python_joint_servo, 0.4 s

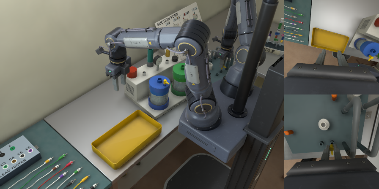R joints 12 32 -35 125 11 15 -52, 284 -397 56, 0 0 -100, 0 -100 0, 13. L joints 47 0 30 103 -20 73 -2, 350 376 324, -1 0 -100, 17 -99 0, 39. Torso joints 579. Base. Camera -383 999 1121, 52 -54 -66, -72 -70 0
right.servo_j([0.216, 0.553, -0.615, 2.185, 0.199, 0.258, -0.912])
right.gripper.move(0.013)
left.servo_j([0.820, -0.006, 0.521, 1.796, -0.348, 1.268, -0.034])
left.gripper.move(0.039)
torso.move(0.579)
base.move(0.000, 0.000, 0.000)

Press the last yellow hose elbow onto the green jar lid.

right.servo_j([-0.346, 0.375, -0.966, 2.295, 0.035, 0.436, -0.561])
right.gripper.move(0.000)
